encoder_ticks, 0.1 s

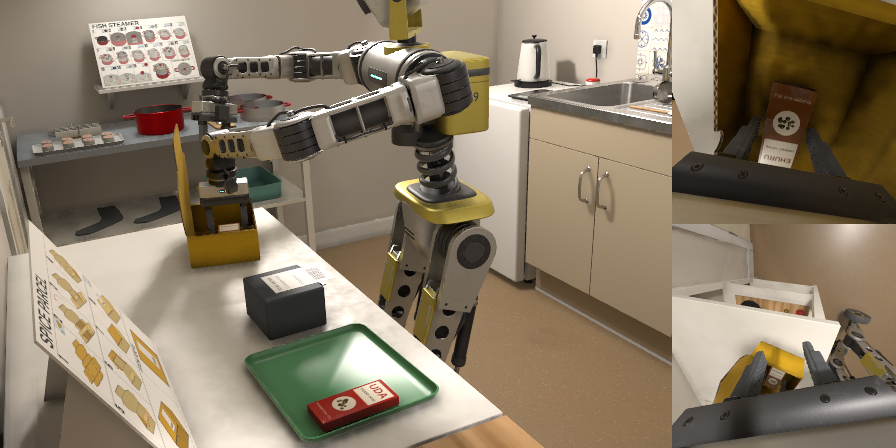R joints 75 70 -70 102 -88 82 -87, 456 -321 1023, 17 22 -96, -87 -44 -25, 51. L joints 76 -5 -95 60 -100 81 -31, 467 -75 883, 0 0 -100, 99 -13 0, 64. Torso joints 460. Base. Camera 612 1445 1434, -24 -91 -34, -96 28 -6
2900,2849,1255,3212,1050,2982,1060,51,2917,1991,971,2734,905,2964,1698,64,460,0,0,2048

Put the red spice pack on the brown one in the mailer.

2900,2848,1255,3212,1050,2982,1060,51,2956,2009,994,2774,927,3002,1718,67,460,0,0,2048
